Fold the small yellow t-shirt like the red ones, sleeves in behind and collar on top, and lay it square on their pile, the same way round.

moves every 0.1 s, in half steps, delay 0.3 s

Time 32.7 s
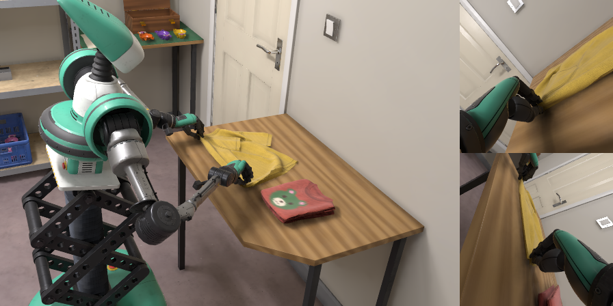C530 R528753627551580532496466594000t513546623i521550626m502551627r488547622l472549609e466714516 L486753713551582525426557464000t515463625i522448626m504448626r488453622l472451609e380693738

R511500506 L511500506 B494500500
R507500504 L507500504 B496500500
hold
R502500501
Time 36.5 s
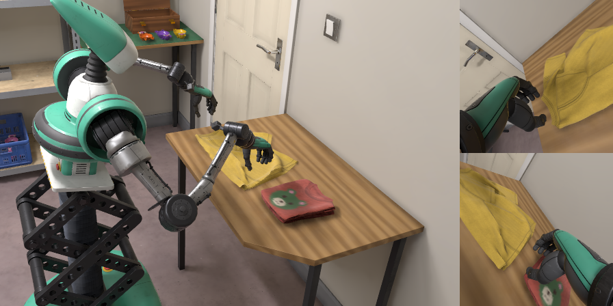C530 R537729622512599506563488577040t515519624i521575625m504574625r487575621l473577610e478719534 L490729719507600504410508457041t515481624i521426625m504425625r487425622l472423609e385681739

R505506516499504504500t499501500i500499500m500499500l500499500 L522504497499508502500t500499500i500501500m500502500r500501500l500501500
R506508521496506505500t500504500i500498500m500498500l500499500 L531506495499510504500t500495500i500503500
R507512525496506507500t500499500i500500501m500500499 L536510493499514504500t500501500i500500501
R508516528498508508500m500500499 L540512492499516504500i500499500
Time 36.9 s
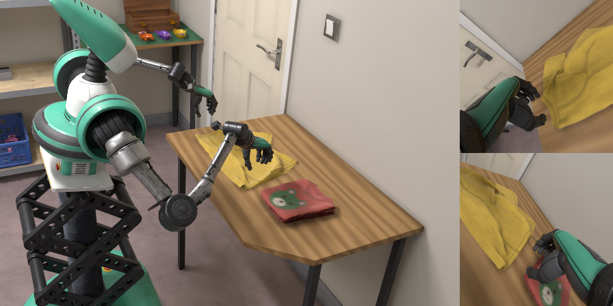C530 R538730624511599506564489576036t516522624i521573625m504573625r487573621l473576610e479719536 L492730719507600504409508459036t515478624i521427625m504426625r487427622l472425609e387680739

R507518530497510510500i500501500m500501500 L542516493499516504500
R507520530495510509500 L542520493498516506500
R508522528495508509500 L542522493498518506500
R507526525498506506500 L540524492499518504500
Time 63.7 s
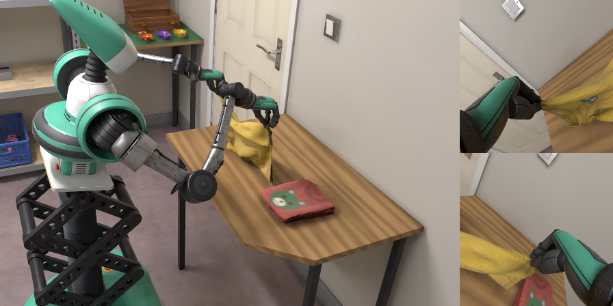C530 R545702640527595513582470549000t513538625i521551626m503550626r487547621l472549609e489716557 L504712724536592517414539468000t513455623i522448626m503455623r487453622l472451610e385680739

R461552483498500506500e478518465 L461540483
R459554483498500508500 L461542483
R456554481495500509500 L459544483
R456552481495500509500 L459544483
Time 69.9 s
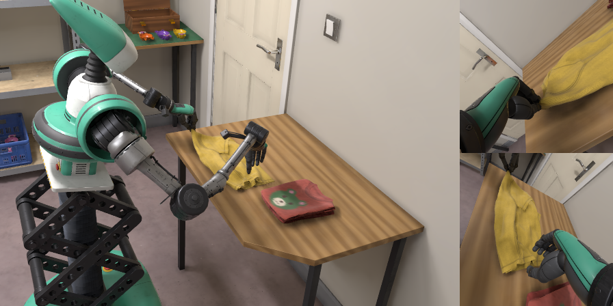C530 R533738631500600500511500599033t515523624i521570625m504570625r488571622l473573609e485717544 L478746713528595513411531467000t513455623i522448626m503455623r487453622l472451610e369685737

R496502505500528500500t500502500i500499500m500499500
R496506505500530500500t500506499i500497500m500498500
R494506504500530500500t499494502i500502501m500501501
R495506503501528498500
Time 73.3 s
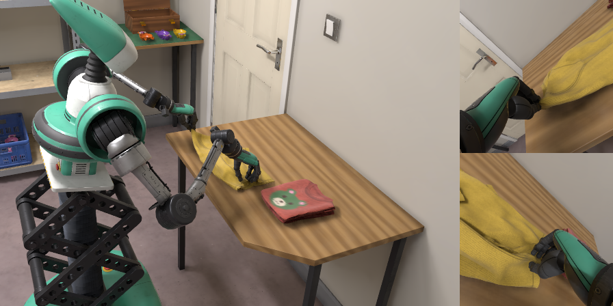C530 R530752633500600500590500544012t515533624i521559626m504560625r488562622l473563609e476728548 L478746713528595513411531467000t513455623i522448626m503455623r487453622l472451610e369685737

Rt500505500i500492498m500495500r500495500l500495500
Rt500506500m500495500r500495500l500495500
Rt500508499m500494499r500495500l500495500
Rt501504499m500494500r500495500l500495500
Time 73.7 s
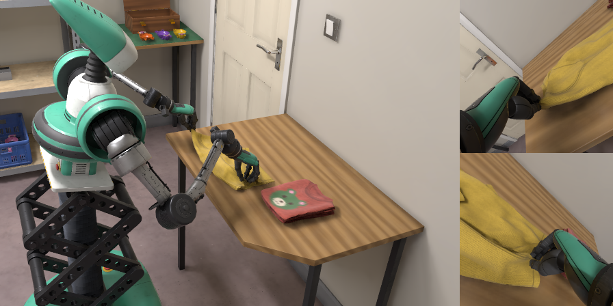C530 R530752633500600500590500544002t515537625i521553626m504555625r488556622l472557609e476728548 L478746713528595513411531467000t513455623i522448626m503455623r487453622l472451610e369685737

Rt501514495i499493497m500497498r500496500
Rt503531486i498484493m501493495
Rt506545475i497476488m501489492
Rt507547472i496474487m501487493
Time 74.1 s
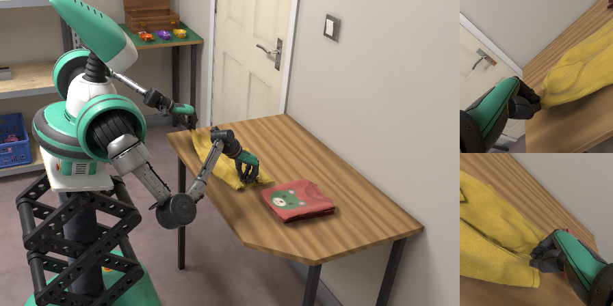C530 R530752633500600500590500544000t515537626i522551626m504550627r488549622l472550609e476728548 L478746713528595513411531467000t513455623i522448626m503455623r487453622l472451610e369685737

hold
hold
Ri496473486
hold
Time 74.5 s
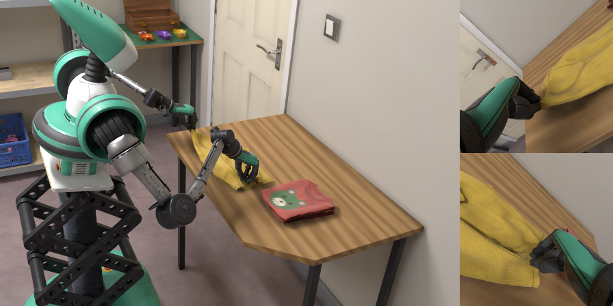C530 R530752633500600500590500544000t514540625i522552626m504551626r488547622l472549609e476728548 L478746713528595513411531467000t513455623i522448626m503455623r487453622l472451610e369685737

hold
hold
R500490500503498499500
R498478499503494497500
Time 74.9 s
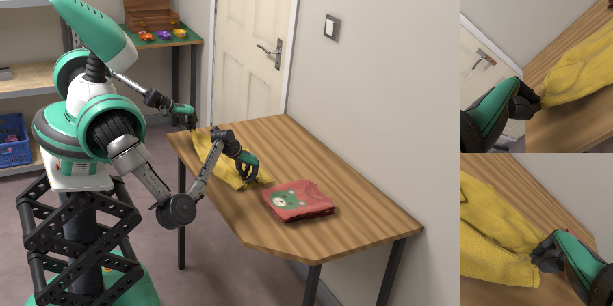C530 R530752633500600500590500544000t513544624i522551626m502552626r488547622l472549609e476728547 L478746713528595513411531467000t513455623i522448626m503455623r487453622l472451610e369685737

R495470496501492496500
R493464496502492494500
R490460497502490494500
R491460495502488494500
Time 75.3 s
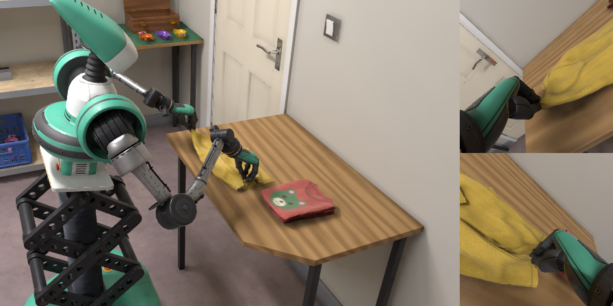C530 R530749633502600501589498546000t513544624i522551626m502552626r488547622l472549609e476727546 L478746713528595513411531467000t513455623i522448626m503455623r487453622l472451610e369685737

R489460494504488493500
R483460493504490493500
R483462493502490492500
R483466494502490494500
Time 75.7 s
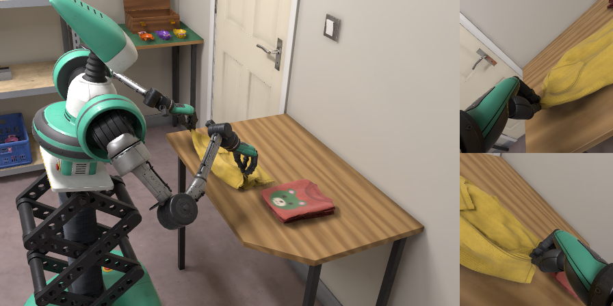C530 R528741632506600503584493553000t513544624i522551626m502552626r488547622l472549609e477725543 L478746713528595513411531467000t513455623i522448626m503455623r487453622l472451610e369685737

R485472495501492496500
R487478494501494496500t508541474
R493488496
R496496499
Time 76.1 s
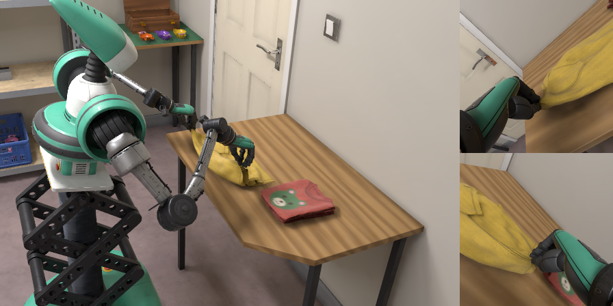C530 R525733631511599505580488559000t513544624i522551626m502552626r488547622l472549609e477724540 L478746713528595513411531467000t513455623i522448626m503455623r487453622l472451610e369685737

hold
hold
hold
hold
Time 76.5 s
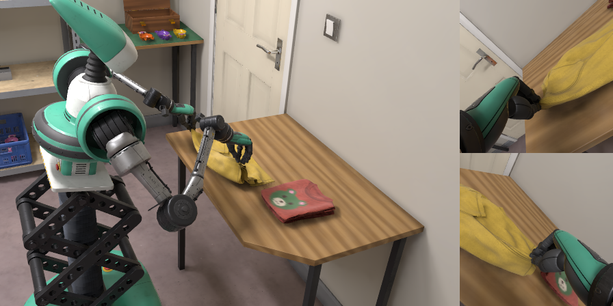C530 R523731631512599506578487561000t513544624i522551626m502552626r488547622l472549609e477723539 L478746713528595513411531467000t513455623i522448626m503455623r487453622l472451610e369685737

hold
hold
hold
hold
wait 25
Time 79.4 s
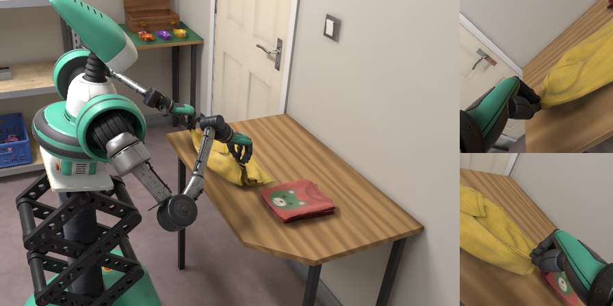C530 R523731631512599506578487561000t513544624i522551626m502552626r488547622l472549609e477723539 L478746713528595513411531467000t513455623i522448626m503455623r487453622l472451610e369685737

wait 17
R504484501503500497500 L505486504
R510470503504500495500 L510474508501500498500
R512462502502500492500 L514466509503500497500
R512460502502500492500 L516462509503500497500
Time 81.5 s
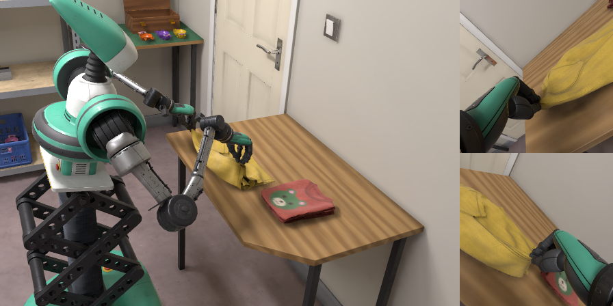C530 R524730631513599506578486561000t513544624i522551626m502552626r488547622l472549609e478723539 L478745713528595513411531467000t513455623i522448626m503455623r487453622l472451610e369684737

R513456504505500491500e516486503 L518458510502500494500e503486503
R515454505505500491500 L519456512502500494500
R519450506506500489500 L521452513502500494500
R521446507506500489500 L523450514502500494500
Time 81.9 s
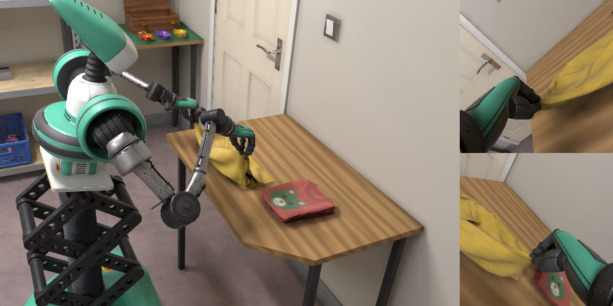C530 R527721631519598509577480560000t513544624i522551626m502552626r488547622l472549609e481721541 L482737715531594515412534467000t513455623i522448626m503455623r487453622l472451610e370682738

R523444507506500489500 L526448517504500495500
R524444510506500487500 L528446517504500493500
R526442511506500487500 L530446518504500493500
R528440511508500488500 L532444519502500492500
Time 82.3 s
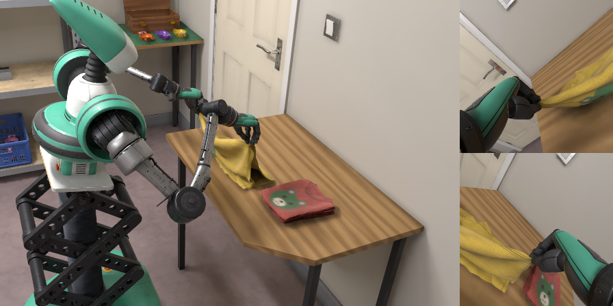C530 R532709633526596512575471559000t513544624i522551626m502552626r488547622l472549609e485718544 L487726718535592516413538468000t513455623i522448626m503455623r487453622l472451610e371681738

R530440512508500490500 L534442519502500492500
R532440512505500491500 L536442520504500493500
R534440513505502491500 L537442521504498493500
R535440516505502491500 L539444521504498495500
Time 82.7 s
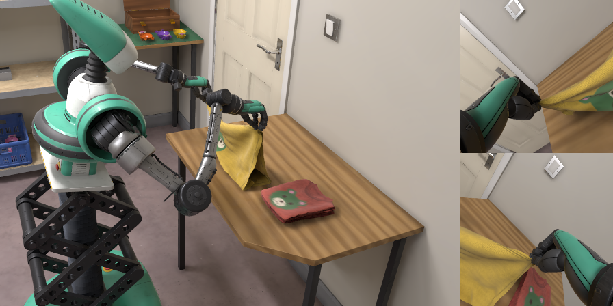C530 R537698635534593517573463558000t513544624i522551626m502552626r488547622l472549609e488715547 L493715722539590518415543469000t513455623i522448626m503455623r487453622l472451610e373680738

R537440516505500491500 L541444522502500492500e531486502
R539440517505500491500 L541444524502500492500
R541442517505502491500 L541444524504500493500
R540444519505502491500 L541446522504500493500
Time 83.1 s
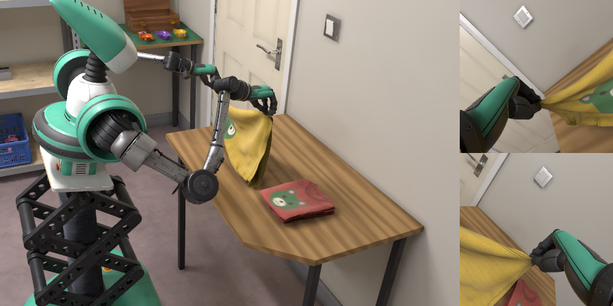C530 R546684639540590520570456556000t513544624i522551626m502552626r488547622l472549609e494708555 L503701727544588520418548470000t513455623i522448626m503455623r487453622l472451610e381678739

R541446517505502491500 L541448522502500492500
R541446517504500493500 L541448522502500492500
R541448517504500493500 L541450522504500493500
R538452519505502491500 L539454521504500493500
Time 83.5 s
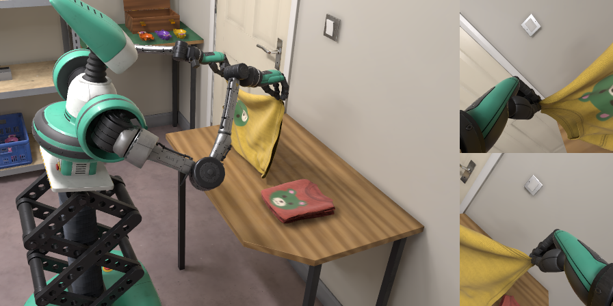C530 R556671643545586522568451554000t513544624i522551626m502552626r488547622l472549609e498701562 L512689732548585522420552471000t513455623i522448626m503455623r487453622l472451610e389676739

R538456519505502491500 L537458521504500495500
R537458516504502493500 L537460521502500494500
R535460516504500493500 L536460518502500494500
R535464516504500493500 L534464517504498495500e532484492
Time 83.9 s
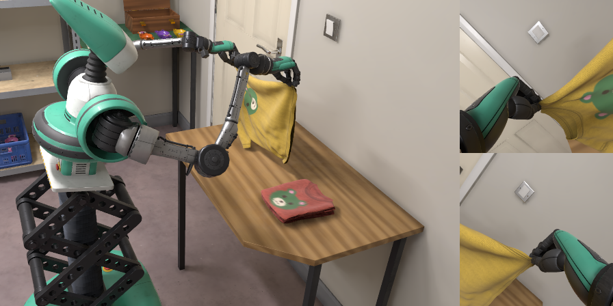C530 R565661647550583524566446552000t513544624i522551626m502552626r488547622l472549609e500694569 L521679737551583524422556472000t513455623i522448626m503455623r487453622l472451610e396674738

R533468515502502492500 L530468516504498495500
R529470514502502494500 L529470516502500494500
R525474512504500495500 L527474513502500494500
R522476511504500495500 L524478512
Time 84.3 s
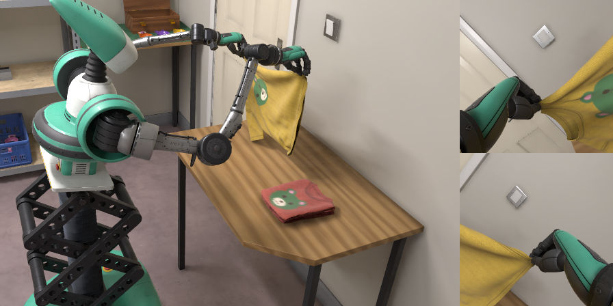C530 R573653651553581526564442551000t513544624i522551626m502552626r488547622l472549609e501687574 L529672741554580526424559473000t513455623i522448626m503455623r487453622l472451610e404671736

R513486506 L513488506
hold
L498498499501500498500
hold
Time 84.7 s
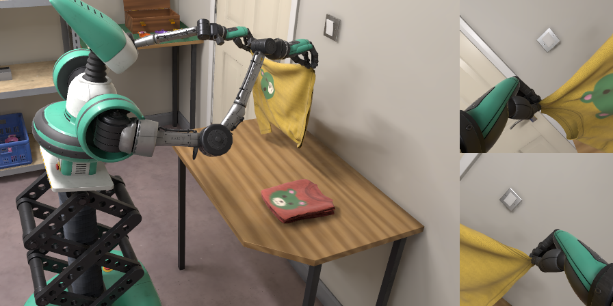C530 R578648653555579527562440550000t513544624i522551626m502552626r488547622l472549609e502683578 L534667743555579526425561473000t513455623i522448626m503455623r487453622l472451610e408670734

hold
hold
hold
hold
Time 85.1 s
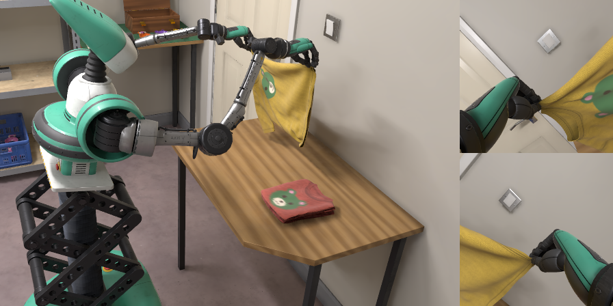C530 R577648653555579527562439549000t513544624i522551626m502552626r488547622l472549609e502683577 L534667743556579526426562474000t513455623i522448626m503455623r487453622l472451610e408670734

hold
hold
hold
hold
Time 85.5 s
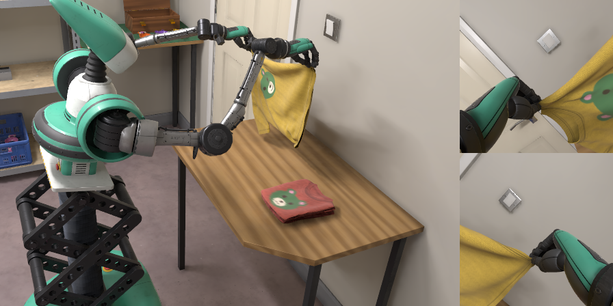C530 R577648653555579527562439549000t513544624i522551626m502552626r488547622l472549609e502683577 L534667743556579526426562474000t513455623i522448626m503455623r487453622l472451610e408670734

hold
hold
hold
hold
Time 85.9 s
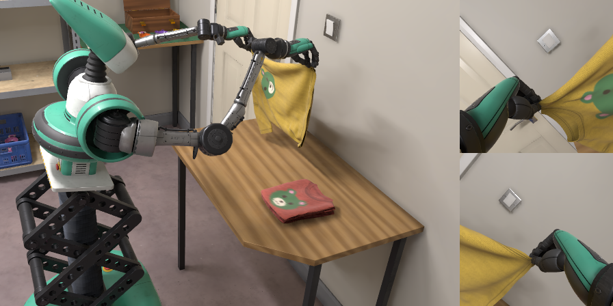C530 R578648653555579527562439549000t513544624i522551626m502552626r488547622l472549609e502683577 L534667743556579526426562474000t513455623i522448626m503455623r487453622l472451610e408670734

hold
hold
hold
hold
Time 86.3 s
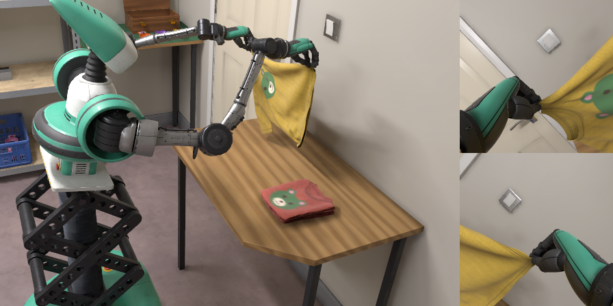C530 R578648653555579527562439549000t513544624i522551626m502552626r488547622l472549609e502683577 L534667743556579526426562474000t513455623i522448626m503455623r487453622l472451610e408670734

hold
hold
hold
hold
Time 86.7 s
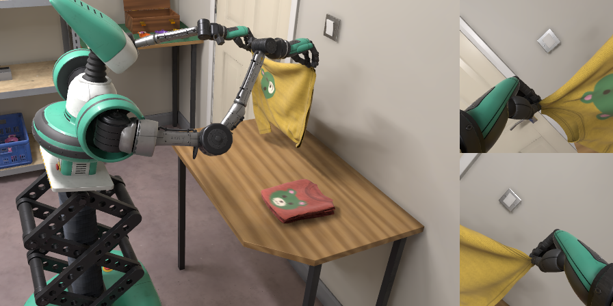C530 R577648653555579527562439549000t513544624i522551626m502552626r488547622l472549609e502683577 L534667743556579526426562474000t513455623i522448626m503455623r487453622l472451610e408670734

hold
hold
hold
hold
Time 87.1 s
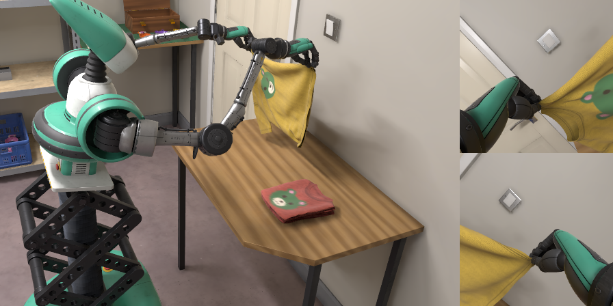C530 R577648653555579527562439549000t513544624i522551626m502552626r488547622l472549609e502683577 L534667743556579526426562474000t513455623i522448626m503455623r487453622l472451610e408670734

hold
B502500500
B508500500
B516500500
L505504504 B523500500
L507506504499500502500 B527500500
B530500500
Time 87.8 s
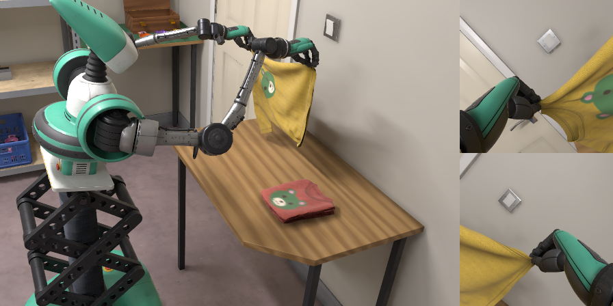C530 R579648654556579527562439549000t513544624i522551626m502552626r488547622l472549609e505683579 L535666743556578527426562474000t513455623i522448626m503455623r487453622l472451610e411670736

B530500500
B528500500
B525500500
B520500500
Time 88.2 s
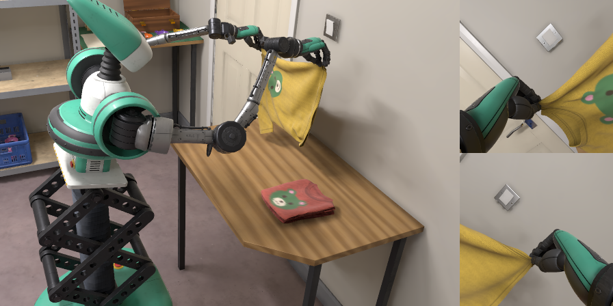C530 R591649660555579527562439549000t513544624i522551626m502552626r488547622l472549609e516683584 L547667749555579526425561474000t513455623i522448626m503455623r487453622l472451610e423670741

B513500500
hold
hold
hold
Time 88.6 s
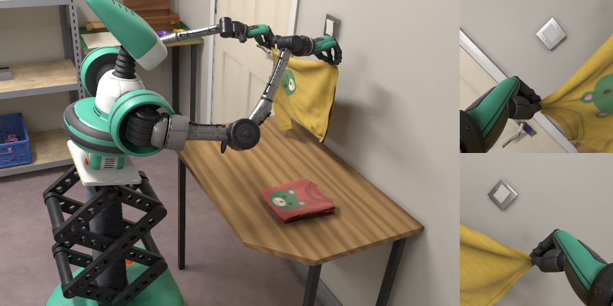C530 R600649664555579527562440550000t513544624i522551626m502552626r488547622l472549609e524683588 L556668754555579526425561474000t513455623i522448626m503455623r487453622l472451610e430670745

hold
hold
hold
hold
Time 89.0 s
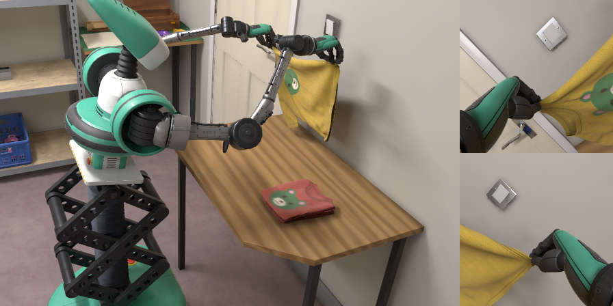C530 R599648664556579527562439549000t513544624i522551626m502552626r488547622l472549609e524683588 L556667753556579526426561474000t513455623i522448626m503455623r487453622l472451610e431670745

hold
hold
R500500500
hold
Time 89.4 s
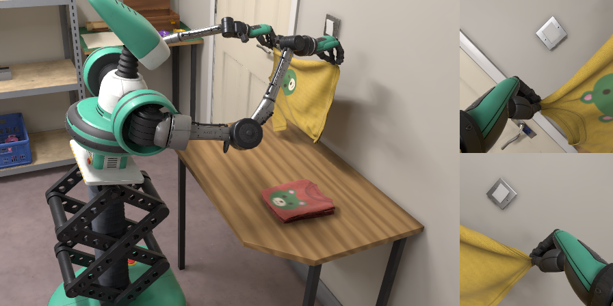C530 R600649664555579527562439549000t513544624i522551626m502552626r488547622l472549609e524683588 L557667754555579526425561474000t513455623i522448626m503455623r487453622l472451610e431670745

L500500500
hold
hold
hold
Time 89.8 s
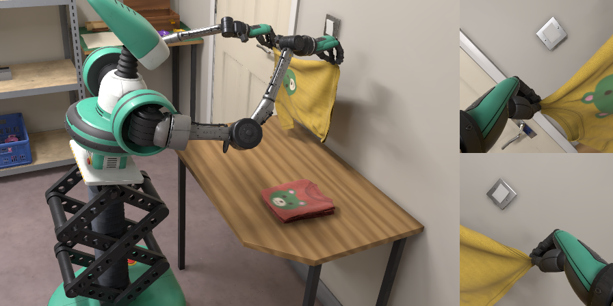C530 R600649664555579527562439549000t513544624i522551626m502552626r488547622l472549609e524683588 L556667754555579526425561474000t513455623i522448626m503455623r487453622l472451610e431670745

hold
hold
hold
hold
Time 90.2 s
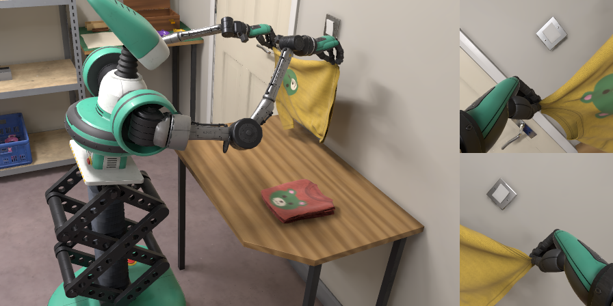C530 R600649664555579527562439549000t513544624i522551626m502552626r488547622l472549609e524683588 L556667754555579526425561474000t513455623i522448626m503455623r487453622l472451610e431670745

hold
hold
hold
hold
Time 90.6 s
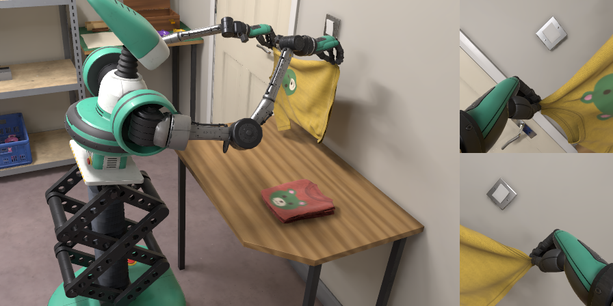C530 R600649664555579527562439549000t513544624i522551626m502552626r488547622l472549609e524683588 L556667754555579526425561474000t513455623i522448626m503455623r487453622l472451610e431670745

hold
hold
hold
hold
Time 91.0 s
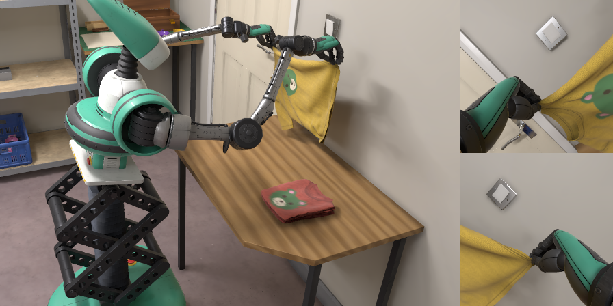C530 R600649664555579527562439549000t513544624i522551626m502552626r488547622l472549609e524683588 L556667754555579526425561474000t513455623i522448626m503455623r487453622l472451610e431670745

hold
hold
hold
hold
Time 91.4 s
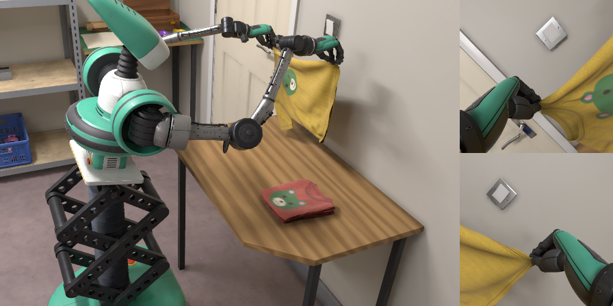C530 R600649664555579527562439549000t513544624i522551626m502552626r488547622l472549609e524683588 L556667754555579526425561474000t513455623i522448626m503455623r487453622l472451610e431670745

hold
hold
hold
hold
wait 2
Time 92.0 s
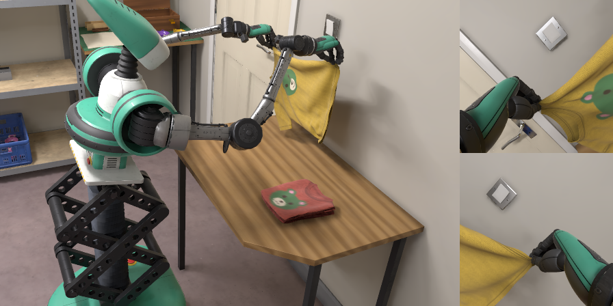C530 R600649664555579527562439549000t513544624i522551626m502552626r488547622l472549609e524683588 L556667754555579526425561474000t513455623i522448626m503455623r487453622l472451610e431670745

hold
hold
hold
R500498500 L500498500
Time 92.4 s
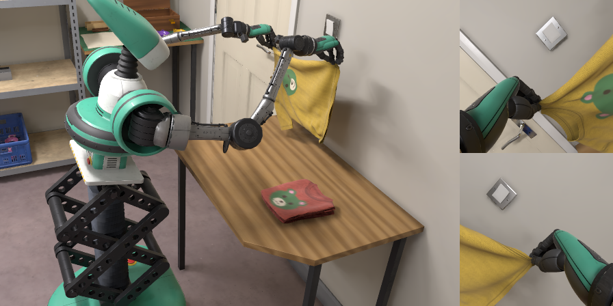C530 R600649664555579527562439549000t513544624i522551626m502552626r488547622l472549609e524683588 L556667754555579526425561474000t513455623i522448626m503455623r487453622l472451610e431670745

R511500504 L511500506
R521500507 L522500511
R526502511 L525502512
R524502510 L523502512
R518502508 L518502510
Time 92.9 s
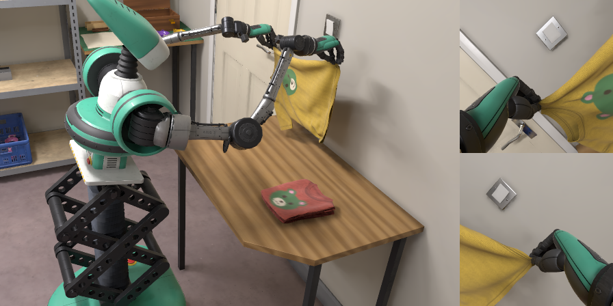C530 R602649665555579527562439549000t513544624i522551626m502552626r488547622l472549609e524682589 L558667755555579526425561474000t513455623i522448626m503455623r487453622l472451610e433670744

R511504504 L512504508
R504506501 L506506502501500498500
R497510497 L496508499
R487514494499498497500 L487510496
